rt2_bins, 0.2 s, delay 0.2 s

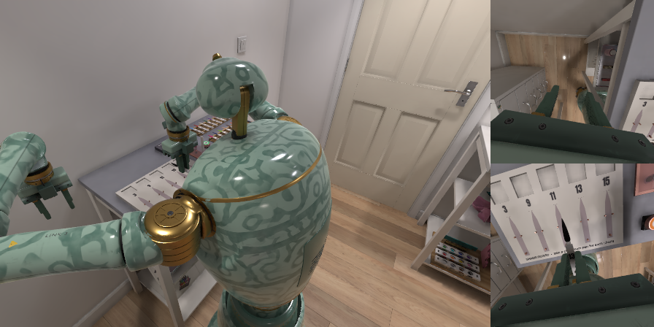R 374 -22 111, -1 0 -100, -1 -100 0, 12. L 547 313 81, 0 0 -100, -19 -98 0, 50. Base. Camera -169 420 625, 44 -68 -59, -82 -57 3

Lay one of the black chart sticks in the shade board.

0 136 116 108 128 128 128 255 128 128 128 128 128 128 140 128 128 128
